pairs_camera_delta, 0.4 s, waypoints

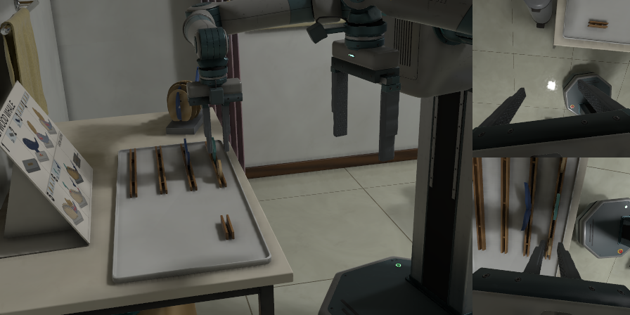R -46 -27 1524, 5 93 37, 98 -11 14, 30. L 217 -30 1056, 5 93 37, -39 -32 86, 128. Base. Camera 1353, -5 -93 -36

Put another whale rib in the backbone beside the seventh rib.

R: position x=+1 y=+40 z=+14 rotation rx=-0.3 ry=+0.6 rz=-0.1 | L: position x=+0 y=+0 z=+0 rotation rx=+0.0 ry=+0.0 rz=-0.1 | base forward=+0 left=+0 turn_left=+0.0
